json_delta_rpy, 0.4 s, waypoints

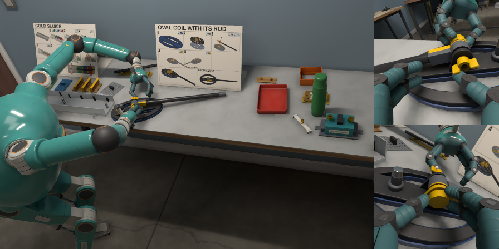R 478 127 50, 28 90 -32, 89 -12 44, 21, tips 0 -18 145, 12 19 146, -12 21 146. L 532 206 48, -1 -94 -35, -96 11 -27, 43, tips 0 32 146, 12 -28 146, -12 -28 146. Base. Camera 635 -1314 1234, 4 72 -69, 97 -20 -16

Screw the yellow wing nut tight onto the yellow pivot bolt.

{"right": {"position": {"x": -0.6, "y": -0.2, "z": -7.4}, "rotation": {"roll": -0.8, "pitch": 0.8, "yaw": 0.1}, "grip": 0.05, "thumb": {"thumb_x": 0.0, "thumb_y": 10.6, "thumb_z": -4.2}, "index": {"index_x": 0.0, "index_y": -12.0, "index_z": -4.0}, "middle": {"middle_x": 0.0, "middle_y": -11.8, "middle_z": -3.9}}, "left": {"position": {"x": 0.0, "y": 0.0, "z": 22.0}, "rotation": {"roll": -0.7, "pitch": -0.1, "yaw": 0.2}, "grip": 0.30, "thumb": {"thumb_x": 0.0, "thumb_y": -4.7, "thumb_z": -1.0}, "index": {"index_x": 0.0, "index_y": 0.3, "index_z": 0.0}, "middle": {"middle_x": 0.0, "middle_y": -0.1, "middle_z": -0.1}}, "base": {"forward": 0.1, "left": -0.1, "turn_left": 0.0}}
